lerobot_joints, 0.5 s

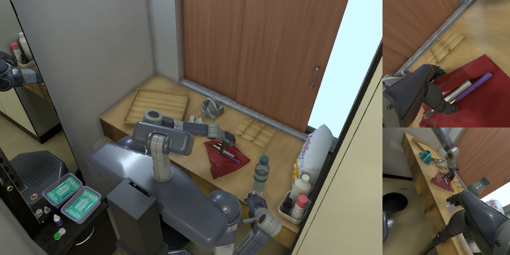R joints -50 -25 92 136 77 -100 -42, 293 -231 932, 15 15 -98, 71 67 21, 96, tips 15 -12 123, 21 105 125, 4 106 125, -13 107 122, -28 104 102. L joints 24 76 -102 69 50 -49 56, 632 92 814, -1 0 -100, -99 12 1, 82, tips 15 1 124, 21 -97 125, 4 -96 125, -13 -95 121, -28 -97 106. Torso joints 551. Base. Camera -453 -498 2235, 55 43 -72, 60 -80 -1
{"right_j1.pos": -50.0, "right_j2.pos": -24.7, "right_j3.pos": 92.4, "right_j4.pos": 136.2, "right_j5.pos": 76.9, "right_j6.pos": -99.8, "right_j7.pos": -41.5, "right_grip.pos": 100, "right_thumb_x.pos": 15.0, "right_thumb_y.pos": -12.2, "right_thumb_z.pos": 123.0, "right_index_x.pos": 21.0, "right_index_y.pos": 104.7, "right_index_z.pos": 124.6, "right_middle_x.pos": 3.6, "right_middle_y.pos": 106.0, "right_middle_z.pos": 125.2, "right_ring_x.pos": -12.8, "right_ring_y.pos": 106.7, "right_ring_z.pos": 121.5, "right_little_x.pos": -28.1, "right_little_y.pos": 104.4, "right_little_z.pos": 102.2, "left_j1.pos": 23.9, "left_j2.pos": 76.0, "left_j3.pos": -102.1, "left_j4.pos": 68.5, "left_j5.pos": 49.8, "left_j6.pos": -48.9, "left_j7.pos": 56.1, "left_grip.pos": 85, "left_thumb_x.pos": 14.9, "left_thumb_y.pos": 0.5, "left_thumb_z.pos": 124.1, "left_index_x.pos": 20.8, "left_index_y.pos": -96.6, "left_index_z.pos": 125.2, "left_middle_x.pos": 3.9, "left_middle_y.pos": -95.9, "left_middle_z.pos": 125.1, "left_ring_x.pos": -12.5, "left_ring_y.pos": -95.1, "left_ring_z.pos": 121.2, "left_little_x.pos": -27.8, "left_little_y.pos": -97.4, "left_little_z.pos": 105.9, "t1.pos": 550.8, "forward.pos": 0.0, "left.pos": 0.0, "turn_left.pos": 0.0}

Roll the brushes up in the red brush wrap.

{"right_j1.pos": -50.1, "right_j2.pos": -24.7, "right_j3.pos": 92.4, "right_j4.pos": 136.2, "right_j5.pos": 76.9, "right_j6.pos": -99.8, "right_j7.pos": -41.5, "right_grip.pos": 100, "right_thumb_x.pos": 15.2, "right_thumb_y.pos": -11.9, "right_thumb_z.pos": 123.5, "right_index_x.pos": 21.0, "right_index_y.pos": 105.9, "right_index_z.pos": 124.4, "right_middle_x.pos": 3.7, "right_middle_y.pos": 106.2, "right_middle_z.pos": 125.2, "right_ring_x.pos": -12.7, "right_ring_y.pos": 106.3, "right_ring_z.pos": 121.6, "right_little_x.pos": -28.0, "right_little_y.pos": 104.6, "right_little_z.pos": 102.3, "left_j1.pos": 24.1, "left_j2.pos": 75.8, "left_j3.pos": -102.0, "left_j4.pos": 69.5, "left_j5.pos": 48.3, "left_j6.pos": -50.4, "left_j7.pos": 58.8, "left_grip.pos": 65, "left_thumb_x.pos": 15.0, "left_thumb_y.pos": -11.3, "left_thumb_z.pos": 124.9, "left_index_x.pos": 20.7, "left_index_y.pos": -90.1, "left_index_z.pos": 126.0, "left_middle_x.pos": 3.9, "left_middle_y.pos": -91.1, "left_middle_z.pos": 125.0, "left_ring_x.pos": -12.5, "left_ring_y.pos": -89.2, "left_ring_z.pos": 121.2, "left_little_x.pos": -27.8, "left_little_y.pos": -91.1, "left_little_z.pos": 108.4, "t1.pos": 550.8, "forward.pos": 0.0, "left.pos": 0.0, "turn_left.pos": 0.0}
